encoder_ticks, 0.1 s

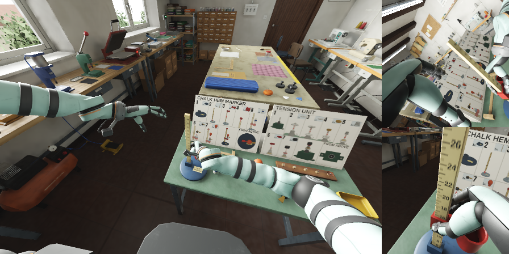R joints 51 24 -67 102 33 -75 131, 460 79 144, 9 59 -80, 99 -14 1, 16, tips 13 25 105, 18 54 106, 3 54 105. L joints -51 137 34 111 -128 -30 -117, 450 213 327, 24 -38 -89, -47 76 -45, 81, tips 13 10 103, 18 -89 104, 3 -89 105. Torso joints 332. Base. Camera 99 14 667, 71 11 -70, 14 -99 -1
2632,2320,1284,3206,2418,1198,3540,16,13,25,105,18,54,106,3,54,105,1464,3604,2430,3306,597,1711,721,81,13,10,103,18,-89,104,3,-89,105,332,0,0,2048

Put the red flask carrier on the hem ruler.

2633,2320,1284,3206,2420,1197,3540,17,14,23,104,17,54,105,4,54,106,1465,3603,2430,3306,597,1711,721,81,13,10,103,18,-89,104,3,-89,105,332,0,0,2048
